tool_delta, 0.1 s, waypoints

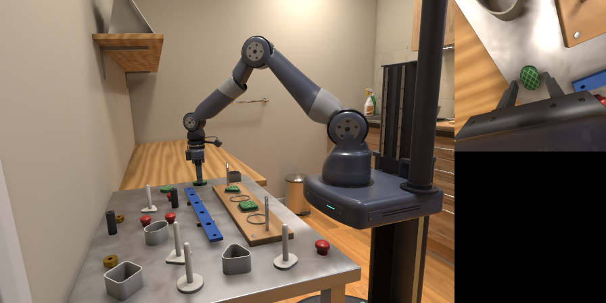R -127 315 1051, 1 100 0, 15 0 -99, 55. Base. Camera 342, -1 20 98, 100 6 0

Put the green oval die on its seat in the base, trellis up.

R500500509500500502500 B500500500
